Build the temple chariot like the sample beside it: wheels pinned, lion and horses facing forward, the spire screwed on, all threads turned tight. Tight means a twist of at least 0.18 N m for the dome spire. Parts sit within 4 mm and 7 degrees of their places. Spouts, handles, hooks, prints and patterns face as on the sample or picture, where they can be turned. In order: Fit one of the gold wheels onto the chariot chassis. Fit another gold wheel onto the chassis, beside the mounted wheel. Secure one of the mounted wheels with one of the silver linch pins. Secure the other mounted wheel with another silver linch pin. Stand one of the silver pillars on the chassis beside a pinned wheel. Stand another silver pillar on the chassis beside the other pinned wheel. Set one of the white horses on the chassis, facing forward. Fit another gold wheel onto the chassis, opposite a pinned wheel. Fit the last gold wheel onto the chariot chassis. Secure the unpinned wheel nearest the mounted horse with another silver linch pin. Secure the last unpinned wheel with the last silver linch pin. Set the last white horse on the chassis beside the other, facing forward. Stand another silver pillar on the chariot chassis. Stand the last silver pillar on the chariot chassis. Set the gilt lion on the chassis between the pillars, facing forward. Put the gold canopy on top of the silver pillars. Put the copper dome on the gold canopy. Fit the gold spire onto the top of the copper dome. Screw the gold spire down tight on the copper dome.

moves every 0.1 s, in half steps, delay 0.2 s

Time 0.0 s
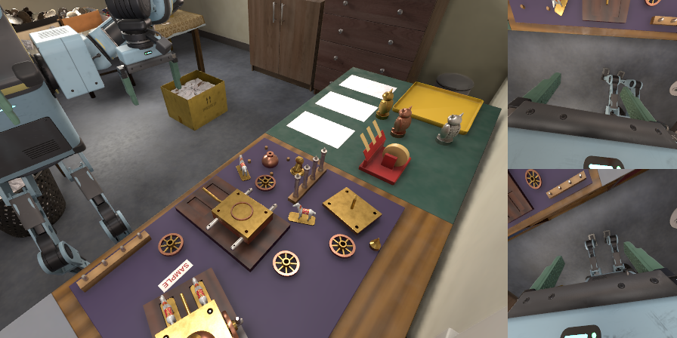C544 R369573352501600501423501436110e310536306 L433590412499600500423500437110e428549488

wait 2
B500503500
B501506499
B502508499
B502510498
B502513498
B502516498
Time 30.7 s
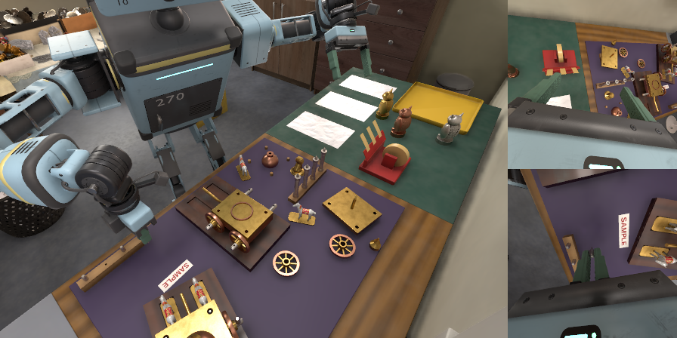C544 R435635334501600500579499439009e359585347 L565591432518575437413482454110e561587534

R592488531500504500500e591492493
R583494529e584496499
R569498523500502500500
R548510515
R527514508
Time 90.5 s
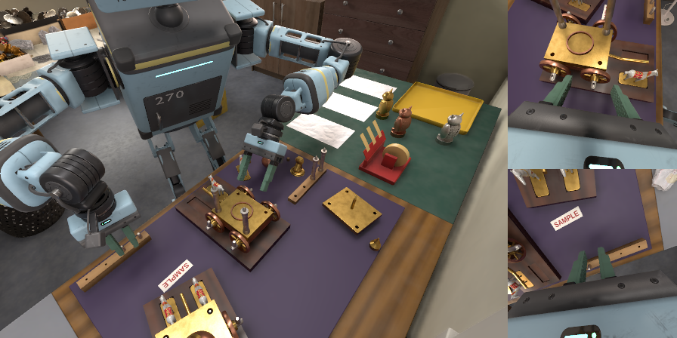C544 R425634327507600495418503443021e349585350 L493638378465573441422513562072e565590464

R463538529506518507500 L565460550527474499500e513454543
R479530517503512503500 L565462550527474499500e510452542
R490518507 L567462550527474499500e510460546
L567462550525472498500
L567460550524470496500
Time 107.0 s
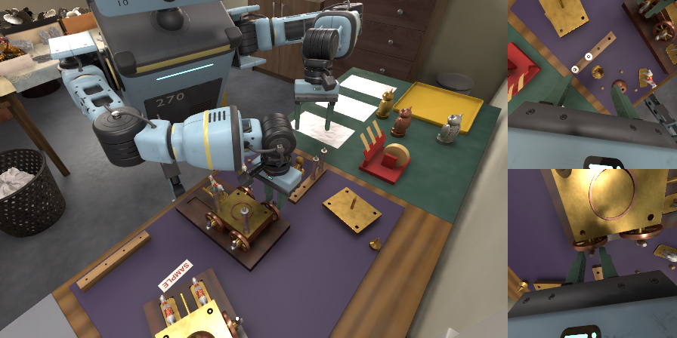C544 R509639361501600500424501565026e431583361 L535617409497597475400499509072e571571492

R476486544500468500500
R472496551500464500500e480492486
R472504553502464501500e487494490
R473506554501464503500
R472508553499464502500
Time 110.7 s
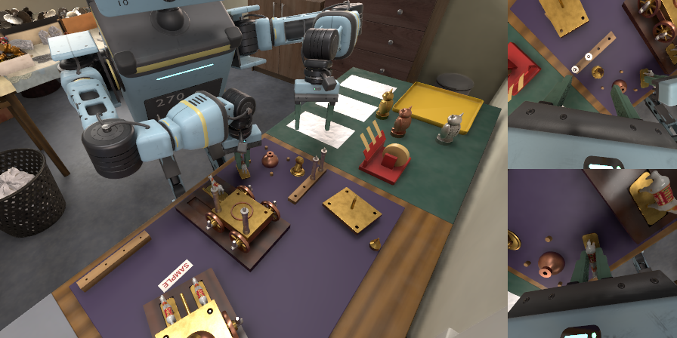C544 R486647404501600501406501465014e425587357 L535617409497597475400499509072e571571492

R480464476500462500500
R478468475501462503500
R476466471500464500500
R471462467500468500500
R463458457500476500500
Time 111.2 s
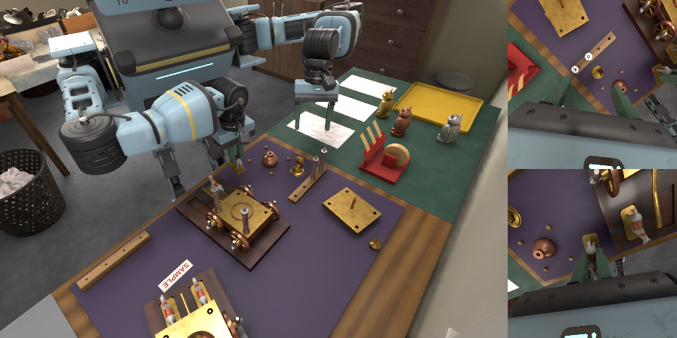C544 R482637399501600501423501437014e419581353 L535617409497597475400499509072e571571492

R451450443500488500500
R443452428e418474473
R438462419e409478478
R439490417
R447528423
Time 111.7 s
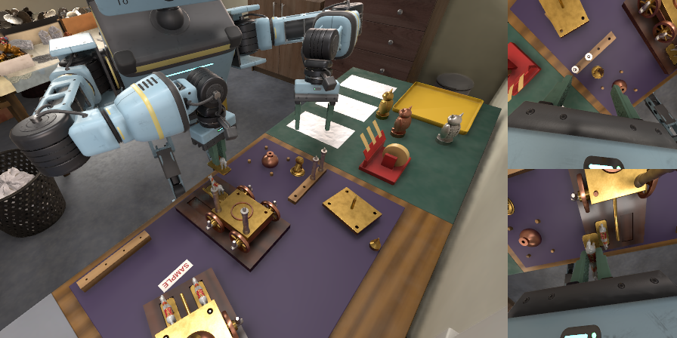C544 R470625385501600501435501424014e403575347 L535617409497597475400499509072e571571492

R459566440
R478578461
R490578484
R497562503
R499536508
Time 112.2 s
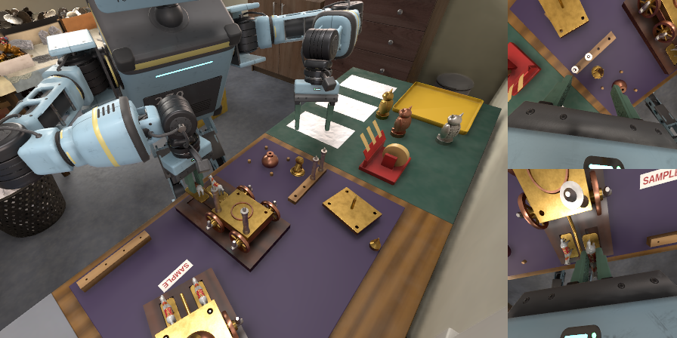C544 R458634367501600501435501424014e384581344 L535617409497597475400499509072e571570492

R500514504
hold
hold
hold
R502500501501500498500
R502504501
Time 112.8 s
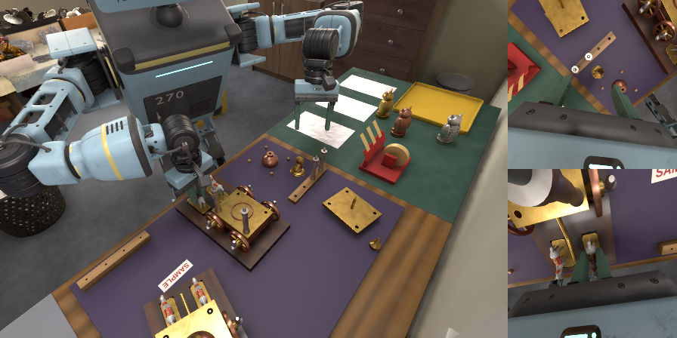C544 R457643368501600500435501424014e384586344 L535617409497597475400499509072e571570492

R500506500501500498500
hold
R500504500
R500504500
R500504500
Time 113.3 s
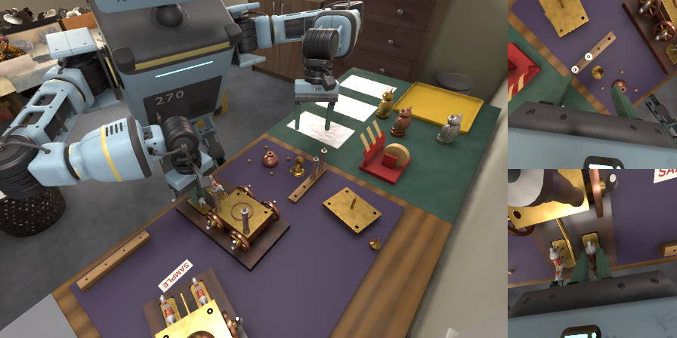C544 R458644368502600501435502424014e383587344 L535617409497597475400499509072e571570492

hold
R500506500
R500508500
hold
hold
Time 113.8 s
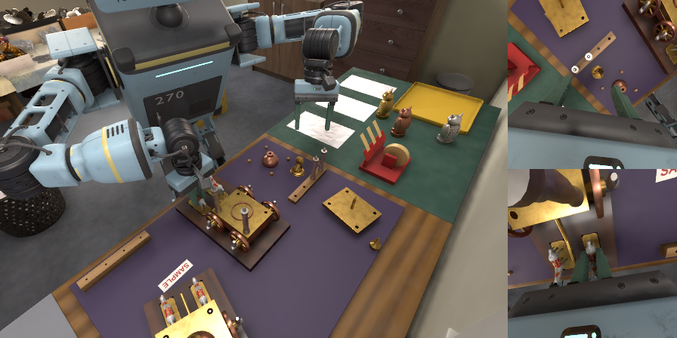C544 R458646368502600501435502424014e383588344 L535617409497597475400499509072e571570492

R500500500498500499512 L500500500500500500460
L500500500500500500460
L500500500500500500462
hold
hold
hold
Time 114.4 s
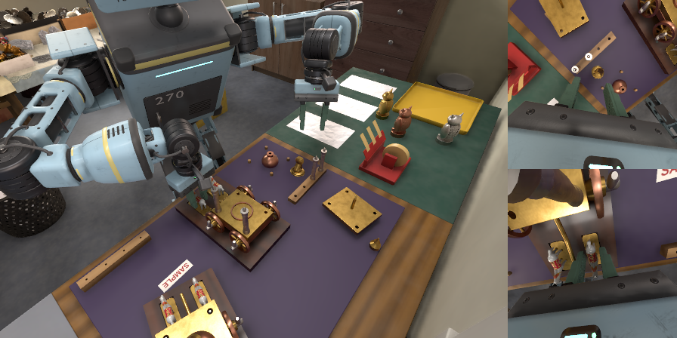C544 R458646368502600500435502424026e383588344 L535617409497597475400499509037e571570492

R500496500 L502500496
R500474500 L505504480
R502448496 L508512464
R514440478 L511530452
R527444455 L514544449
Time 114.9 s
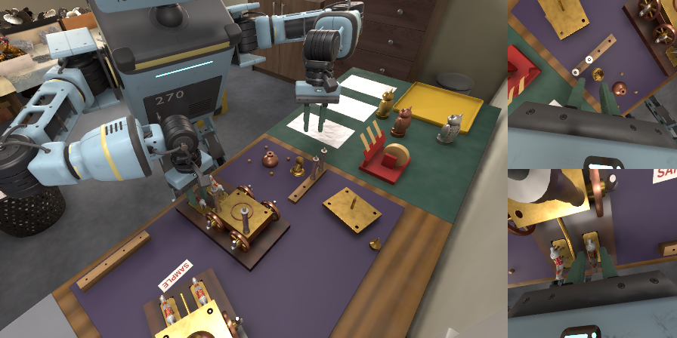C544 R458642368502600500435502424026e383587344 L536618406497597475400499509028e571570490

R514456431502500501500 L511546461
R488466415e474478499 L506538476
R459478416e450482499 L500522489
R441486423
R426494431
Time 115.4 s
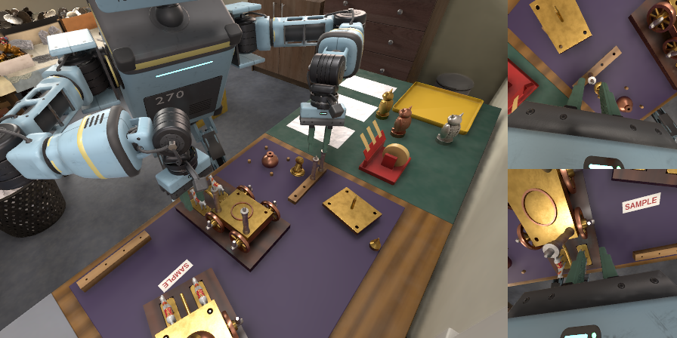C544 R459629352502600501435502424026e382580344 L539628396497597475400499510028e570574481

R418496439
R410502450
R410506461e417500519
R410508475e421498523
R416508486e427500526
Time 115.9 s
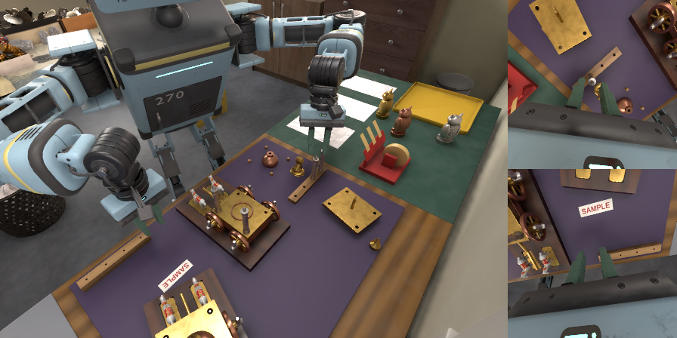C544 R437628335503600501435502424026e362580346 L538628396497597475400499510028e570574481

R433510498
R451512506
R476506504
R493500501
hold
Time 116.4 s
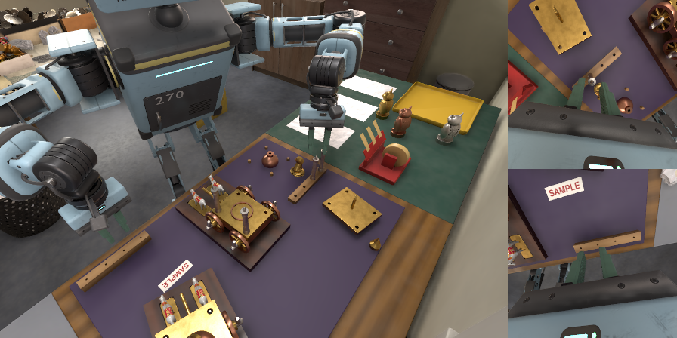C544 R419631333502600500435502424026e344580352 L538628396497597475400499510028e570574481

hold
Re501508498 L498514499
L499528497500502500500
L499534497
L502528496
L501526498
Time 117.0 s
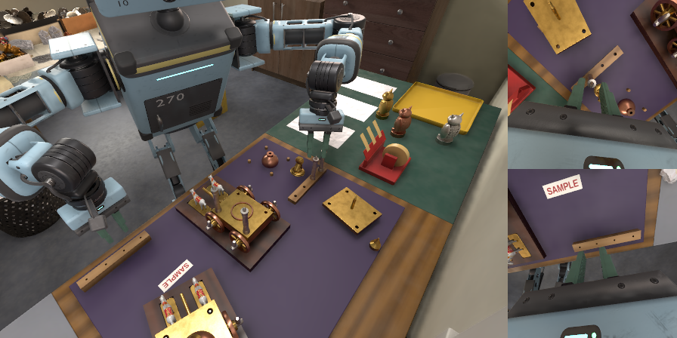C544 R419631333502600500435502424026e343582352 L538632396497597475401499510028e570577481

R500502500 L499518497
L499510497
hold
hold
hold
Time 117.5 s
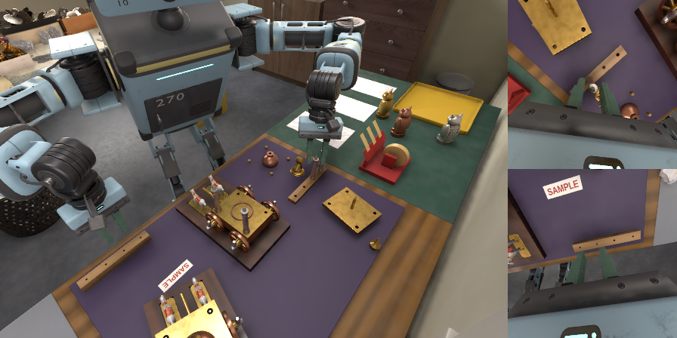C544 R419631333502600500435502424026e343582352 L538637395497597475401499510028e570579480

L500500500500502500472
hold
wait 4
L500490500
L499474502
L494458495500498500500
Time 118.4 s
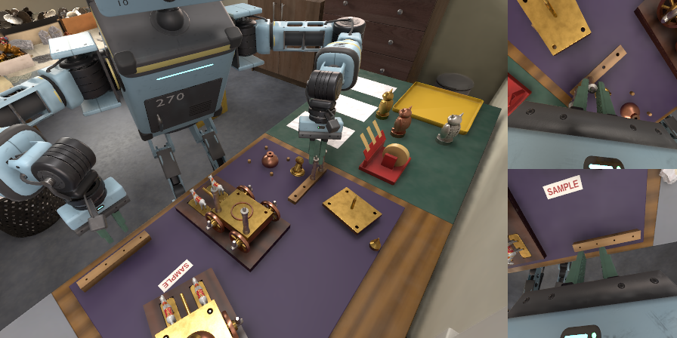C544 R419631333502600500435502424026e343582352 L538637395497597475401499511015e570579480

L486446483500496500500
L470446464500494500500e489468456
L455450444500492500500
L443456432501492498500
R500500500 L436460427500492500500
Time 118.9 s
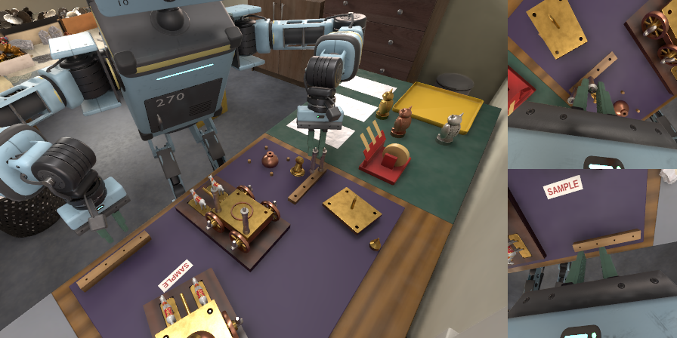C544 R419631333502600500435502424026e343582352 L535626391497597475400499508015e569574475

L436466427500492500500
L437470425500492500500
L437472425498494499500e447476419
L434476424497494501500e440476420
L436486427497492501500
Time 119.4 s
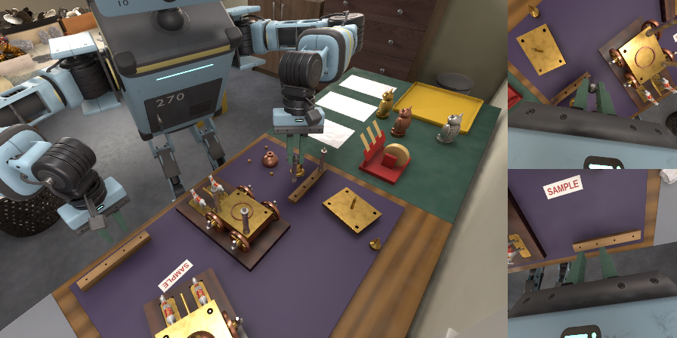C544 R419631333502600500435502424026e343582352 L519616372500597476400500501015e559568452

L443500432500492500500
L458512448500494500500
L477526470
L491526487497498501500
L497514497
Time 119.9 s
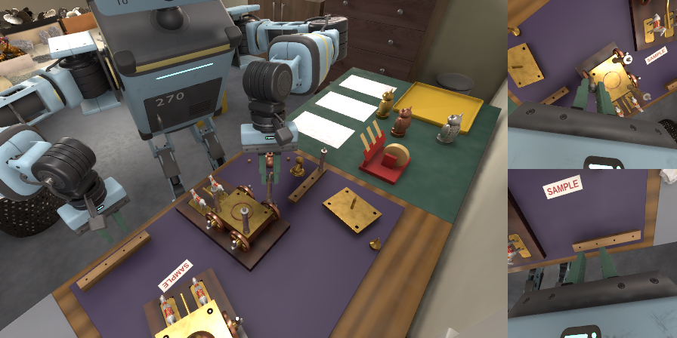C544 R419631333502600500435502424026e343581353 L503614354501597476400500494015e543565433

hold
hold
hold
L502504501501500498500
L502510501
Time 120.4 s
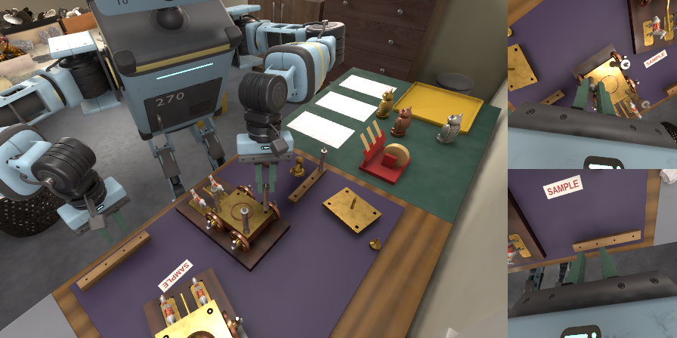C544 R419631333502600500435502424026e343581353 L502617352501597474400500493015e542567432

L500512500
L500512500
L500512500
L500514500
L500516500
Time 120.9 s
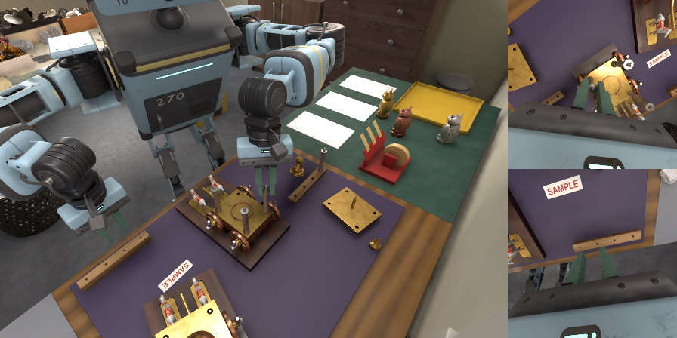C544 R419631333502600500435502424026e343581353 L502620352502597475400500493015e542568431

L500516500
L500512500
hold
hold
L500504500
L500500500
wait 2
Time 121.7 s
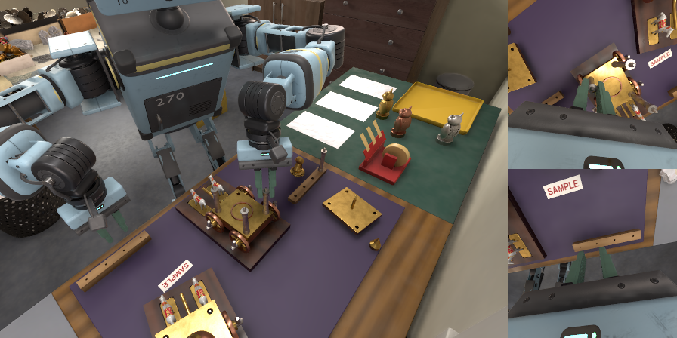C544 R419631334502600500435502424026e343581353 L502622352502597474400500493015e543569431

L500500500500500500512
hold
hold
hold
L501482503
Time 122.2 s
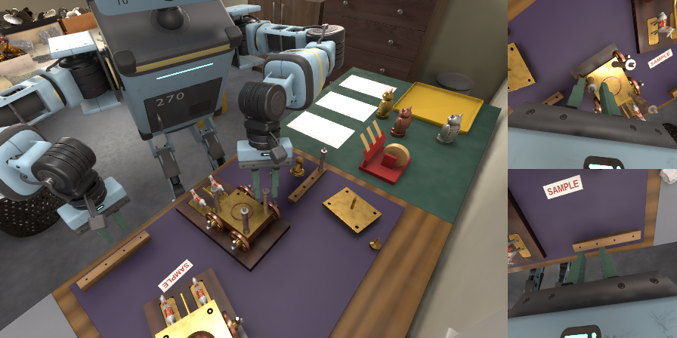C544 R419631333502600500435502424026e343581353 L502622352502597475400500493027e542569431

L499452506
L508438517501494503500
L525448536506480505500
L542468552507470508500
L552494563509468509500e545490551
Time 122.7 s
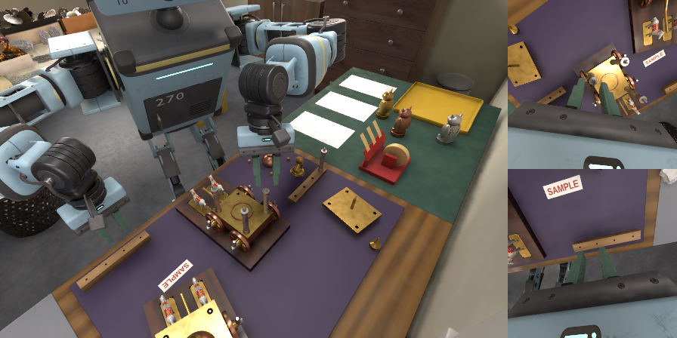C544 R419631333502600500435502424026e343581353 L503612355502597475401499490027e543565433

L559512569509468509500
L559520569510466507500
L559524569510466507500
L557526568510468507500
L558528566511468505500
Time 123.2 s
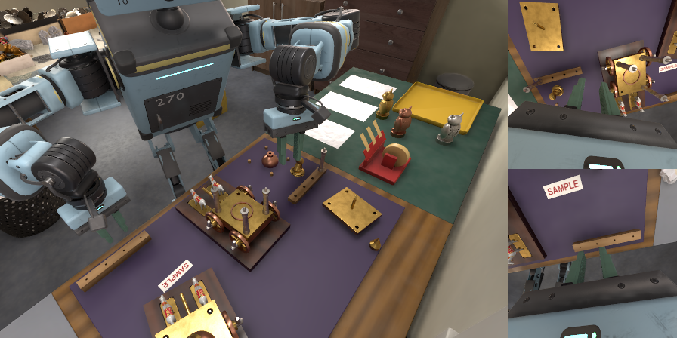C544 R419631333502600500435502424026e343581353 L518613372501599484409495459027e555564446

L558528566509466504500
L558530566509466504500e529510562
L558530566510466502500e526510563
L556528565510468502500e523514561
L555530562510468502500e520514562
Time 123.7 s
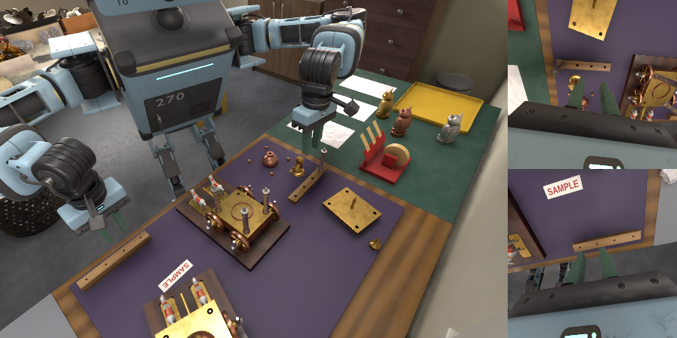C544 R419631334502600501435502424026e343581353 L534620390500600493426495433027e565568463

L547532552508472501500
L534528537506480501500
L519522522504488500500
L507510508
L502502501
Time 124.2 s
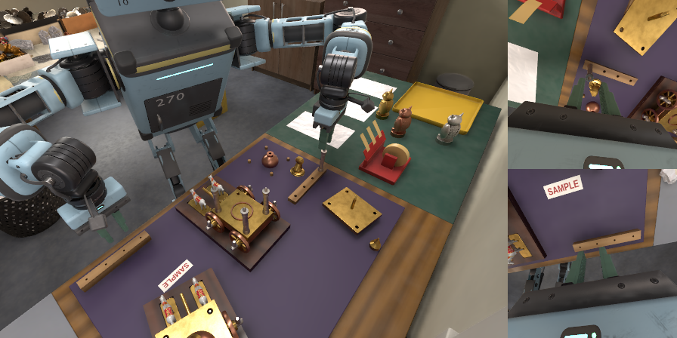C544 R419631334502600500435502424026e343581353 L546628404500600500445500416027e569572477

L500500500
hold
L500508500
L498522499
L500532500
L500534500
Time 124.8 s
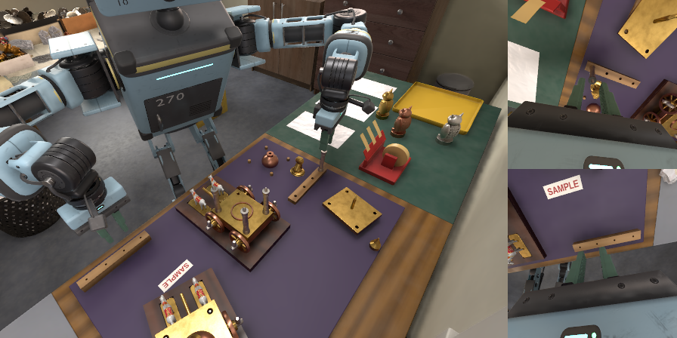C544 R419631333502600500435502424026e343581352 L546630404500600500446500416027e570573478

L500528500
L500522500
L500512500
hold
L500502500
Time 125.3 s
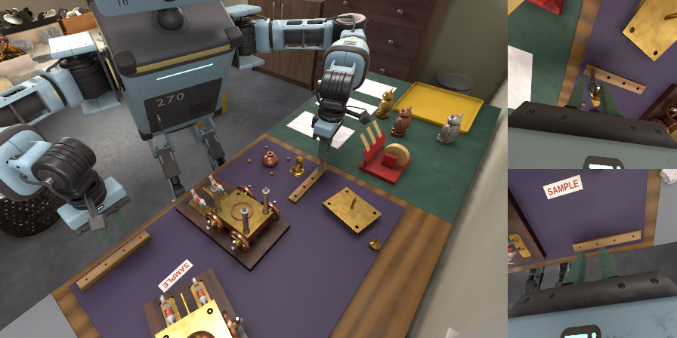C544 R419631333502600500435502424026e343581352 L546638405500600501446500416027e570576478

hold
L500500500
L500500500500500500472
hold
hold
hold
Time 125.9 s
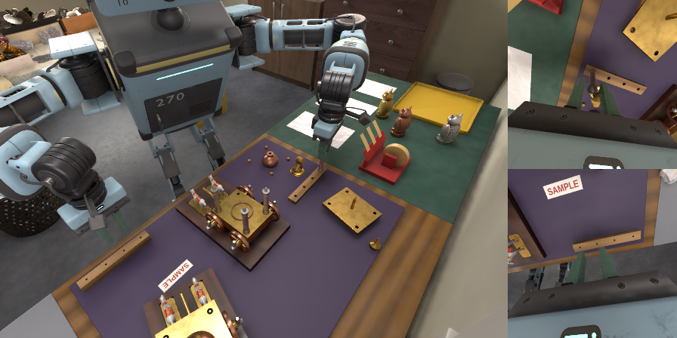C544 R419631333502600500435502424026e343581352 L546638405500600500446500416024e570576478

L500490500
L500474500
L491456496500494500500
L475448487500484500500e496472480
L453448472500476500500e487468461
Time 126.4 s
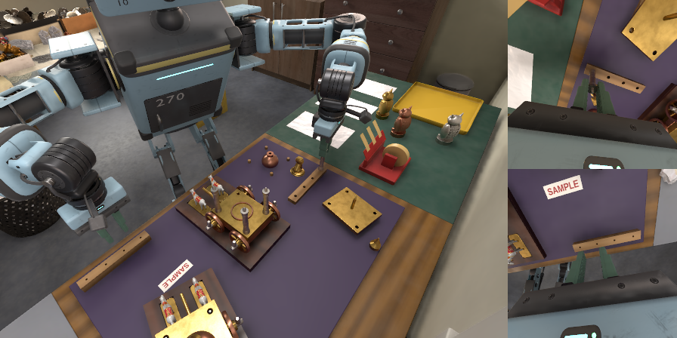C544 R419631333502600500435502424026e343581352 L546635405500600500446500416015e570575478

L432452460500470500500e481470441
L419462452502466501500e473470428
L414464448500464500500
L412472451500466500500
L411470449499466502500
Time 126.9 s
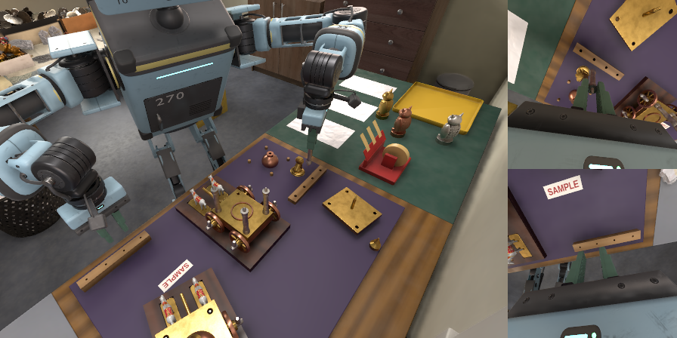C544 R419631333502600500435502424026e343581353 L532622396500600501467501406015e566567466

L411476449499466502500
L410476446500466500500
L410480446500466500500e436472427
L409484448498464499500e434476433
L413492449498466499500e435486440
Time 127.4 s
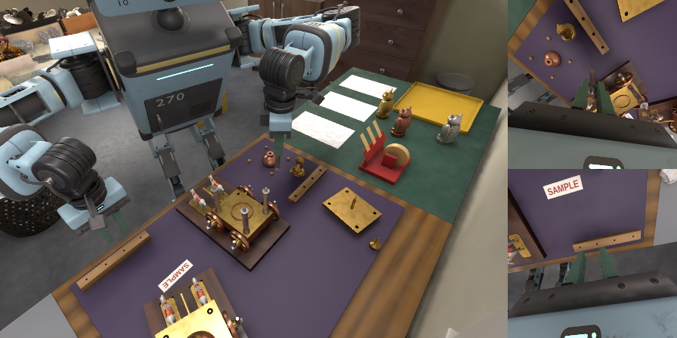C544 R419631333502600500435502424026e343582352 L508615382500600501499501400015e553562445

L420502453500470500500
L438514463500474500500
L462526478499482502500
L483526490497490501500
hold
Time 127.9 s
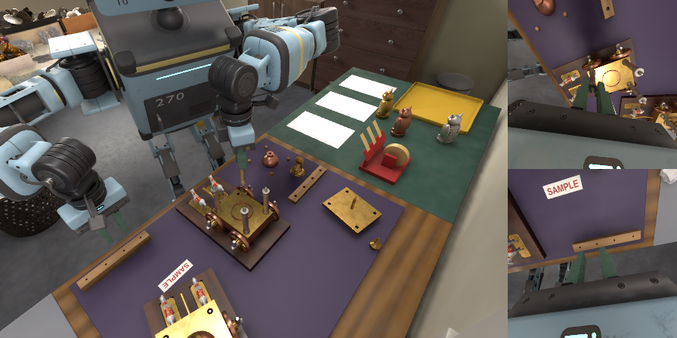C544 R419631333502600500435502424026e343581352 L486615370501600502528501404015e536559429

hold
L500500500
hold
L500504500
L500508500502500501500
L500512500
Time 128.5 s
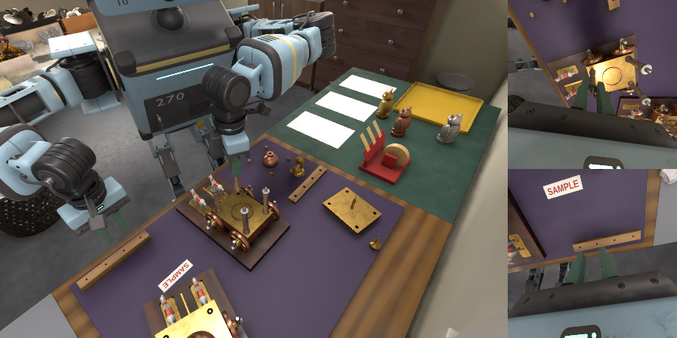C544 R419631333502600500435502424026e343581352 L484618368500600500532500405015e534560427

L500512500
L500512500
L500512500
L501514498
L501516498
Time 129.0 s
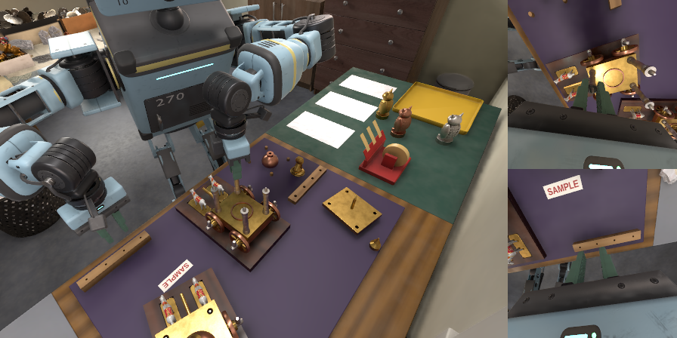C544 R419631333502600500435502424026e343581352 L484621368500600501532501405015e534562427

L500514500
L500510500
hold
hold
L500504500
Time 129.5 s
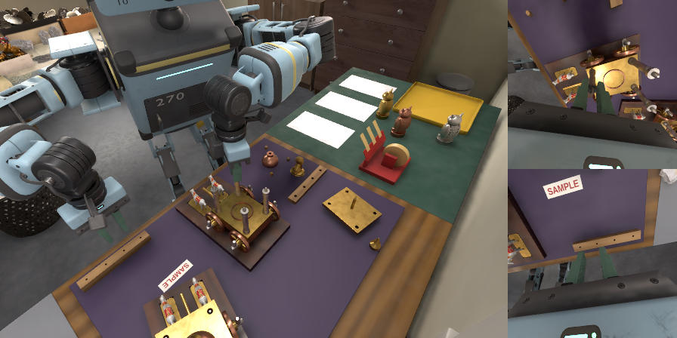C544 R419631334502600500435502424026e343581353 L484622368500600501532501405015e535563426

L500500500
hold
hold
L500500500500500500525
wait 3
L500482500
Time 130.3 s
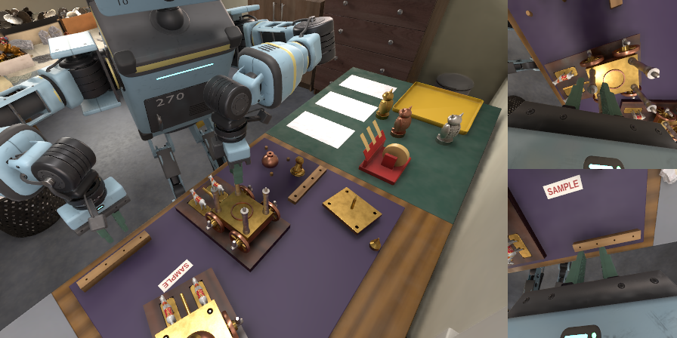C544 R419631333502600500435502424026e343581353 L484622368500600501532501405038e534563426

L500452500
L511442509500496500500
L533454528500488500500
L554482546500482500500e551482547
L568512559500478500500e565494560
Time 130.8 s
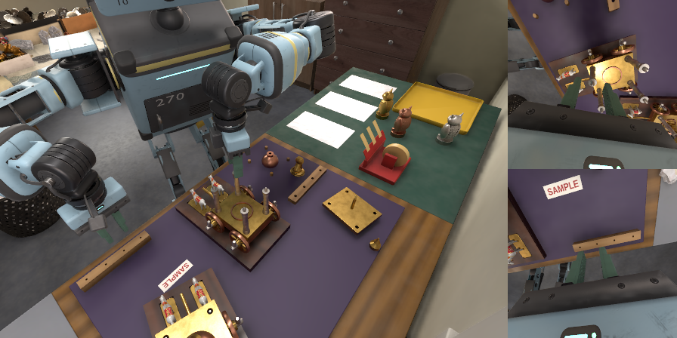C544 R419631333502600500435502424026e343581353 L485615369500600501533501406040e535559428

L571534561500478500500
L571544561500478500500
L571548561500478500500
L571550561501478498500
L569550560500478500500e547522570
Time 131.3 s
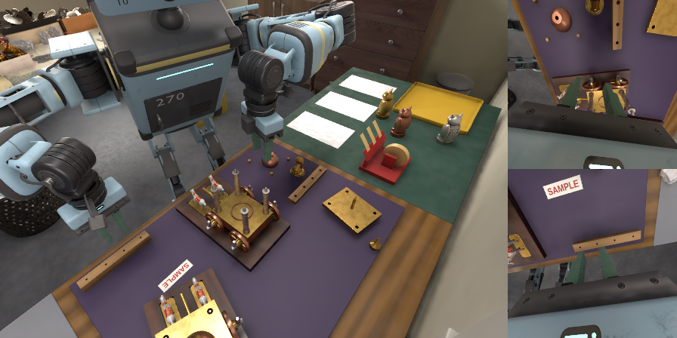C544 R419631333502600500435502424026e343581353 L502618384500600501551501414040e551559443

L568552559500478500500e542520572
L567552557500480500500
L563550555502482501500
L552544546500484500500
L536538532501488498500
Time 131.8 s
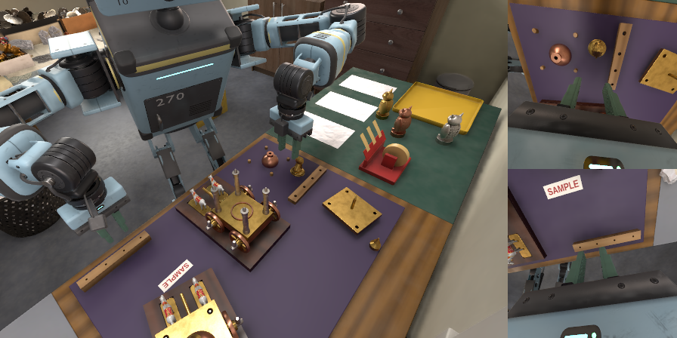C544 R419631333502600500435502424026e343581353 L521632400500600500567500426040e564566463

L521526516501492498500
L508510506
hold
L500500500
hold
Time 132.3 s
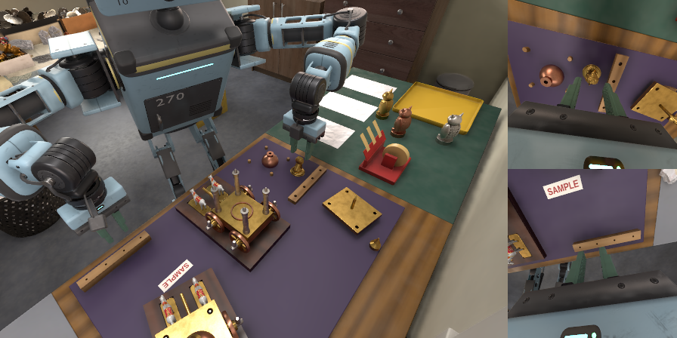C544 R419631333502600500435502424026e343581353 L529640408500600500574500433040e568571473

L500512500
L498532499
L500542500
L501536498
L501522498
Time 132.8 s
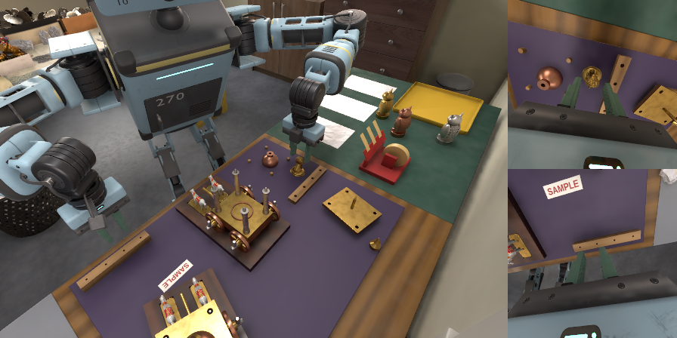C544 R419631333502600500435502424026e343581353 L529644408500600501574501433040e568573472

hold
hold
hold
L500500500500500500460
hold
hold
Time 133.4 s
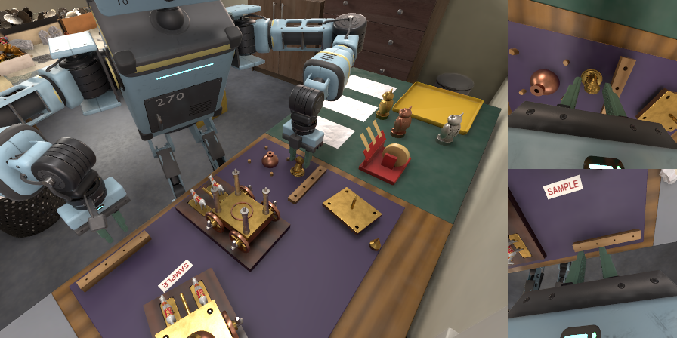C544 R419631333502600500435502424026e343581353 L529648408500600501574501433040e568575472

hold
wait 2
L500496500
L500488500
L494478493500492500500e498484495
L483470479500478500500e491478476
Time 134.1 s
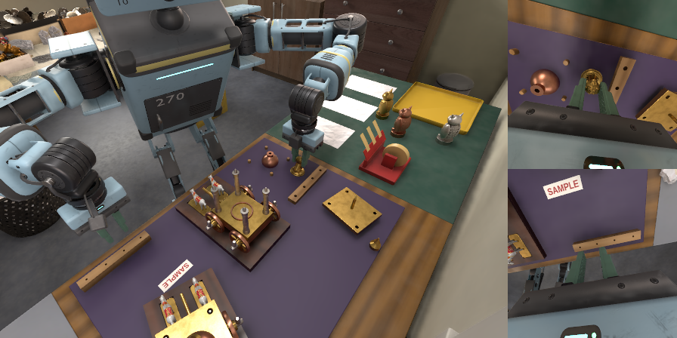C544 R419631333502600500435502424026e343581353 L529648408500600501574501433023e568575472

L472466465500468500500e487480461
L466468458500466500500e480482451
L466470458500464500500e478482451
L466470458500464500500
L464470457499464502500
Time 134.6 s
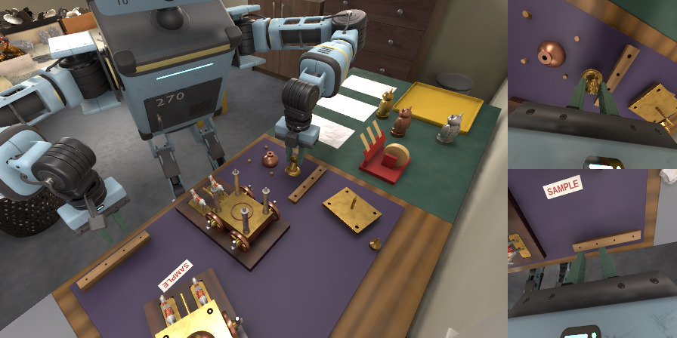C544 R419631333502600500435502424026e343581353 L523640400500600501588500452023e566571464

L464472457499464502500
L464472457500464500500
L464472457500464500500
L464474457498464499500
L465474456498464499500
